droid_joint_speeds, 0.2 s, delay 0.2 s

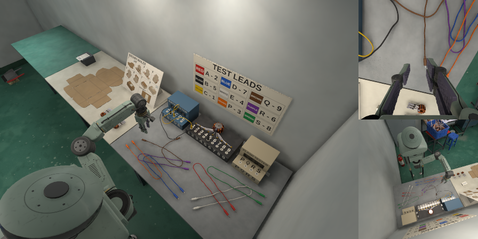R joints -87 113 81 90 -113 -98 -113, 637 317 130, 0 1 -100, -96 -27 0, 36. Torso joints 600. Base. Camera 262 -396 1122, 44 46 -77, 69 -73 -4

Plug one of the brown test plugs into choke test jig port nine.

[-0.09, -0.14, 0.09, 0.18, 0.15, 0.15, -0.06, 0.70, 0.001, 0.000, 0.000, 0.00]
